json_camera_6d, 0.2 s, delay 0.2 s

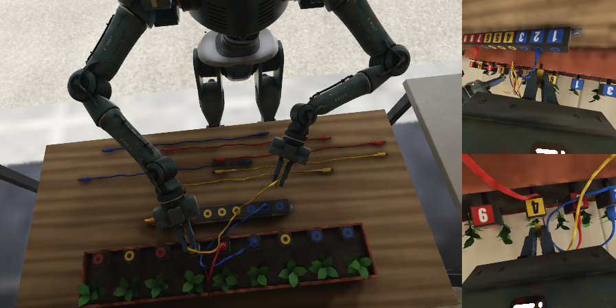R -110 238 715, 31 94 12, 94 -32 10, 11. L 142 81 814, -32 94 16, 92 34 -19, 11. Base. Camera 1729, -4 -40 -92
{"right": {"position": [-0.110, 0.238, 0.715], "rotation": [-0.135, -0.085, 0.987, 0.941, -0.323, 0.100], "gripper": 0.011}, "left": {"position": [0.142, 0.081, 0.814], "rotation": [0.235, -0.084, 0.968, 0.919, 0.343, -0.193], "gripper": 0.011}, "base": [0.000, 0.000, 0.000]}

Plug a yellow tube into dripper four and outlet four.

{"right": {"position": [-0.110, 0.241, 0.720], "rotation": [-0.136, -0.097, 0.986, 0.941, -0.324, 0.098], "gripper": 0.000}, "left": {"position": [0.142, 0.082, 0.814], "rotation": [0.235, -0.084, 0.968, 0.919, 0.343, -0.193], "gripper": 0.000}, "base": [0.000, 0.000, 0.000]}
